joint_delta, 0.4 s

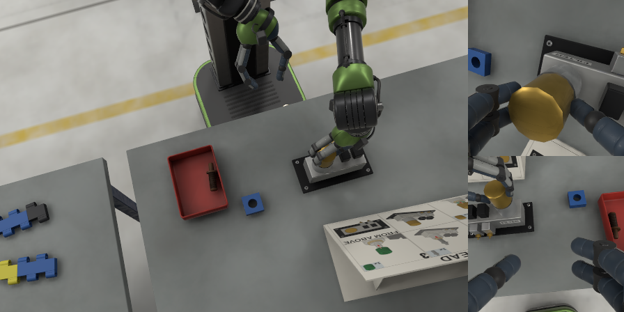R joints -19 -23 135 26 -66 99, 434 -90 260, 62 -5 -79, -8 -100 0, 46, tips 0 -32 145, 12 31 147, -12 31 146. L joints -21 32 59 -17 -98 -67, 619 2 133, 2 -37 -93, -6 93 -37, 43, tips 0 29 144, 12 -30 146, -12 -30 146. Torso joints 808. Base. Camera 868 -265 1044, -34 5 -94, 33 94 -6

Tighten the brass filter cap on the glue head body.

R500499500500500500499t500500500i500500500m500500500 L501520468487599236484t500468486i500528491m500529491 B500500500
